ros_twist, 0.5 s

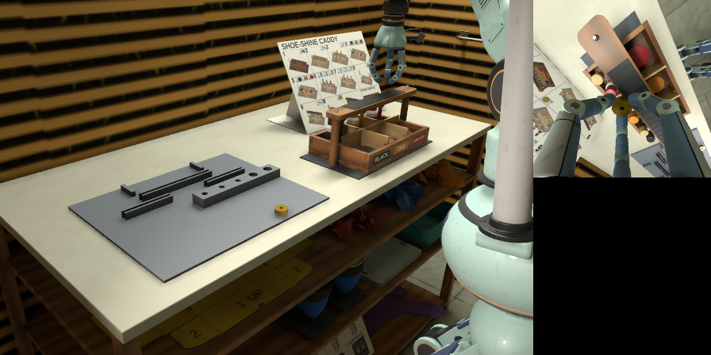R 462 -318 195, -1 1 -100, -43 90 1, 23, tips 0 -19 146, 16 9 146, -18 10 146. Base. Camera -284 920 527, 64 -64 -43, -70 -71 2

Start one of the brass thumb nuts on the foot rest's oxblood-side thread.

twist: {linear: {x: -0.036, y: -0.158, z: -0.003}, angular: {x: 0.01, y: -0.01, z: 0.16}}
gripper: {position: 0.008}
thumb: {thumb_x: 0.000, thumb_y: 0.000, thumb_z: 0.000}
index: {index_x: 0.000, index_y: 0.000, index_z: 0.000}
middle: {middle_x: 0.000, middle_y: 0.000, middle_z: 0.000}
cmd_vel: {linear: {x: 0.000, y: 0.000}, angular: {z: 0.000}}
